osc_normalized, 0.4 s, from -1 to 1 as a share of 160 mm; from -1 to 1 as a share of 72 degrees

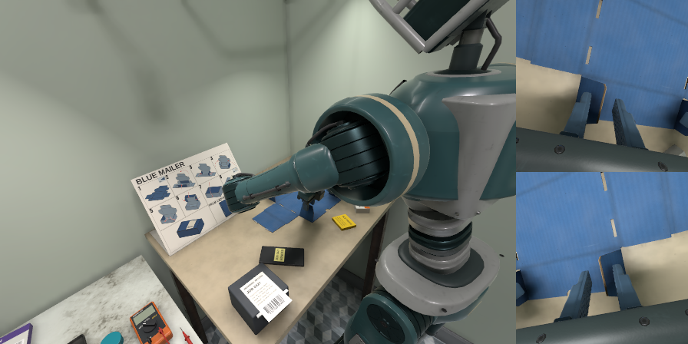R 439 -133 56, 22 24 -95, 21 -96 -19, 30. L 405 24 56, 31 -12 -94, 22 -96 19, 30. Base. Camera -188 521 615, 80 -39 -46, -48 -87 -10

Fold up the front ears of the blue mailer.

[-0.029, 0.133, -0.168, 0.077, 0.015, 0.000, 0.46, 0.028, -0.132, -0.168, -0.075, -0.017, 0.001, 0.46, 0.000, 0.000, 0.000]
